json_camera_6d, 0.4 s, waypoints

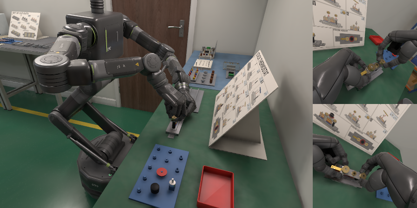R 71 48 769, -1 86 50, 88 25 -40, 13, tips 15 31 124, 24 58 125, 6 61 125, -10 40 62, -21 39 56. L 93 49 834, -55 75 -37, -78 -31 54, 5, tips 15 -32 124, 16 -61 125, 7 -44 65, -10 -42 57, -21 -41 52. Base. Camera 491, 1 -87 -50
{"right": {"position": [0.071, 0.048, 0.769], "rotation": [0.473, -0.438, 0.765, 0.881, 0.247, -0.403], "gripper": 0.013, "thumb": [0.015, 0.031, 0.124], "index": [0.024, 0.058, 0.125], "middle": [0.006, 0.061, 0.125], "ring": [-0.010, 0.040, 0.062], "little": [-0.021, 0.039, 0.056]}, "left": {"position": [0.093, 0.049, 0.834], "rotation": [-0.285, -0.586, -0.759, -0.784, -0.313, 0.536], "gripper": 0.005, "thumb": [0.015, -0.032, 0.124], "index": [0.016, -0.061, 0.125], "middle": [0.007, -0.044, 0.065], "ring": [-0.010, -0.042, 0.057], "little": [-0.021, -0.041, 0.052]}, "base": [0.000, 0.000, 0.000]}

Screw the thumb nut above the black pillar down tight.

{"right": {"position": [0.073, 0.047, 0.770], "rotation": [0.958, -0.140, 0.250, 0.286, 0.482, -0.828], "gripper": 0.000, "thumb": [0.016, 0.034, 0.124], "index": [0.024, 0.056, 0.125], "middle": [0.006, 0.058, 0.124], "ring": [-0.010, 0.042, 0.059], "little": [-0.021, 0.041, 0.054]}, "left": {"position": [0.094, 0.049, 0.835], "rotation": [-0.281, -0.588, -0.758, -0.781, -0.319, 0.537], "gripper": 0.000, "thumb": [0.016, -0.041, 0.122], "index": [0.016, -0.055, 0.123], "middle": [0.007, -0.044, 0.065], "ring": [-0.010, -0.043, 0.057], "little": [-0.021, -0.041, 0.052]}, "base": [-0.001, 0.000, 0.000]}
